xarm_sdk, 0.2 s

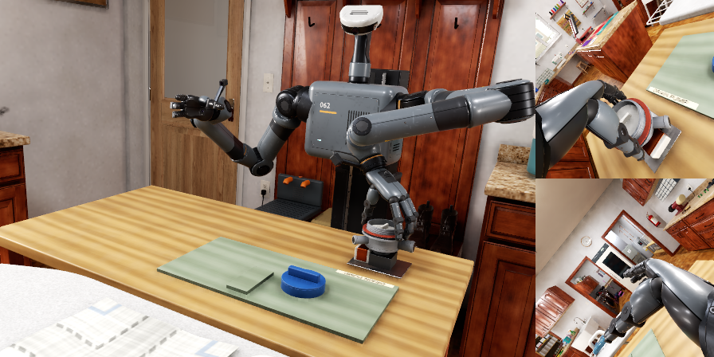R 494 -260 337, 57 82 5, 81 -58 8, 96, tips 17 -13 122, 29 106 123, 6 107 125, -18 107 121. L 417 267 98, -2 2 -100, -31 -95 -1, 93, tips 17 9 123, 28 -100 124, 6 -101 125, -17 -94 121. Base. Camera 1419 617 455, -80 -55 -24, -58 81 6
right.set_servo_cartesian([494.4, -259.6, 337.1, 59.5, -84.5, 175.3])
right.set_gripper_position(850)
right.move_thumb(16.9, -12.7, 121.9)
right.move_index(29.1, 106.0, 123.5)
right.move_middle(5.6, 107.0, 124.6)
right.move_ring(-18.0, 106.8, 121.1)
left.set_servo_cartesian([416.6, 267.0, 97.8, -179.3, 1.4, -18.0])
left.set_gripper_position(825)
left.move_thumb(17.3, 9.0, 123.1)
left.move_index(28.5, -100.1, 124.4)
left.move_middle(5.6, -101.4, 124.9)
left.move_ring(-16.8, -93.7, 121.0)
base.move(0.0, 0.0, 0.0)

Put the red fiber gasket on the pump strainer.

left.set_servo_cartesian([416.6, 267.1, 97.8, -179.3, 1.4, -18.0])
left.set_gripper_position(849)
left.move_thumb(17.4, 9.1, 123.1)
left.move_index(28.4, -101.3, 124.2)
left.move_middle(5.6, -104.0, 124.9)
left.move_ring(-16.8, -96.2, 121.0)
